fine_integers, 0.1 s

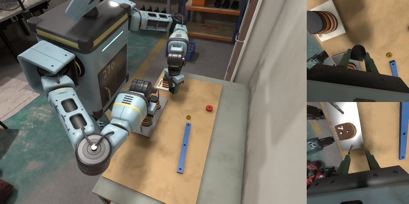R 287 -131 137, -1 0 -100, 100 1 -1, 47. L 343 157 105, 0 -1 -100, 84 -54 0, 40. Base. Camera 546 -603 840, -27 62 -73, 93 37 -4
28709,-13073,13744,-22104,-22273,109,4708,34268,15733,10543,27524,15029,-15,4004,0,0,0

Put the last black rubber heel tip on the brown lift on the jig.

32022,-17099,13832,-21929,-22501,47,3630,32231,10453,14577,29192,11626,-17,3625,-14,-3,1
